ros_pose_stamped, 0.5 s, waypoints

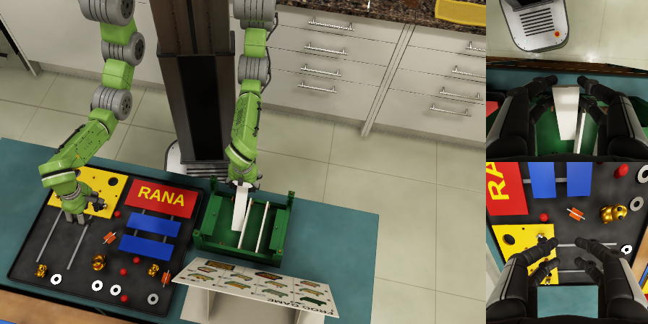R 498 -324 129, 0 0 -100, 97 -26 0, 24, tips 19 -20 147, 18 20 147, -18 20 146, -18 -20 147. L 371 158 58, -12 3 -99, 22 98 0, 29, tips 19 23 147, 18 -22 147, -18 -22 146, -18 23 147. Base. Camera 1058 139 1363, -51 1 -86, 3 100 0
right_pose: {position: {x: 0.4982, y: -0.3239, z: 0.1291}, orientation: {x: 0.792, y: 0.610, z: 0.000, w: 0.001}}
right_gripper: {position: 0.0241}
right_thumb: {thumb_x: 0.0187, thumb_y: -0.0203, thumb_z: 0.1468}
right_index: {index_x: 0.0184, index_y: 0.0198, index_z: 0.1465}
right_middle: {middle_x: -0.0184, middle_y: 0.0197, middle_z: 0.1462}
right_ring: {ring_x: -0.0184, ring_y: -0.0197, ring_z: 0.1466}
left_pose: {position: {x: 0.3709, y: 0.1577, z: 0.0580}, orientation: {x: -0.109, y: -0.992, z: -0.007, w: 0.060}}
left_gripper: {position: 0.0291}
left_thumb: {thumb_x: 0.0185, thumb_y: 0.0227, thumb_z: 0.1465}
left_index: {index_x: 0.0184, index_y: -0.0223, index_z: 0.1466}
left_middle: {middle_x: -0.0184, middle_y: -0.0225, middle_z: 0.1465}
left_ring: {ring_x: -0.0184, ring_y: 0.0226, ring_z: 0.1466}
base: {forward: 0.0000, left: 0.0000, turn_left: 0.000}

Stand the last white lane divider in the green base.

right_pose: {position: {x: 0.4984, y: -0.3241, z: 0.1288}, orientation: {x: 0.792, y: 0.610, z: 0.000, w: 0.000}}
right_gripper: {position: 0.0243}
right_thumb: {thumb_x: 0.0186, thumb_y: -0.0203, thumb_z: 0.1463}
right_index: {index_x: 0.0184, index_y: 0.0199, index_z: 0.1464}
right_middle: {middle_x: -0.0184, middle_y: 0.0201, middle_z: 0.1463}
right_ring: {ring_x: -0.0184, ring_y: -0.0204, ring_z: 0.1464}
left_pose: {position: {x: 0.3683, y: 0.1575, z: 0.0377}, orientation: {x: -0.098, y: -0.993, z: 0.037, w: 0.062}}
left_gripper: {position: 0.0296}
left_thumb: {thumb_x: 0.0185, thumb_y: 0.0235, thumb_z: 0.1464}
left_index: {index_x: 0.0184, index_y: -0.0227, index_z: 0.1465}
left_middle: {middle_x: -0.0184, middle_y: -0.0226, middle_z: 0.1464}
left_ring: {ring_x: -0.0184, ring_y: 0.0228, ring_z: 0.1465}
